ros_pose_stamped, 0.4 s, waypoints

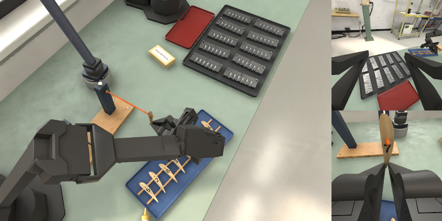R 290 -124 94, -86 15 -49, 16 99 3, 5. L 269 492 334, 79 -53 -31, -53 -84 6, 66. Camera 448 -393 714, -21 46 -87, 91 41 0
right_pose: {position: {x: 0.2896, y: -0.1244, z: 0.0940}, orientation: {x: -0.060, y: -0.861, z: -0.053, w: 0.502}}
right_gripper: {position: 0.0047}
left_pose: {position: {x: 0.2687, y: 0.4917, z: 0.3336}, orientation: {x: 0.783, y: -0.208, z: 0.555, w: 0.189}}
left_gripper: {position: 0.0660}

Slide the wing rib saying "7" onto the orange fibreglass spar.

right_pose: {position: {x: 0.2811, y: -0.1226, z: 0.0939}, orientation: {x: -0.058, y: -0.859, z: -0.062, w: 0.505}}
right_gripper: {position: 0.0004}
left_pose: {position: {x: 0.2689, y: 0.4918, z: 0.3336}, orientation: {x: 0.783, y: -0.208, z: 0.555, w: 0.188}}
